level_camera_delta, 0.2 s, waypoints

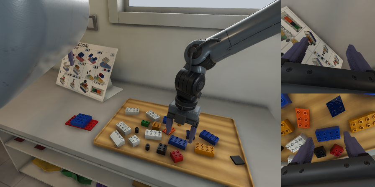R 150 391 423, 0 100 0, 86 0 -51, 72. L -392 242 752, 0 100 0, -99 0 -11, 94. Base. Camera 451, 1 47 88, 100 -2 0

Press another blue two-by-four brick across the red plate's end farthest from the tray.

R500500500500500500500 L500500500 B500500500
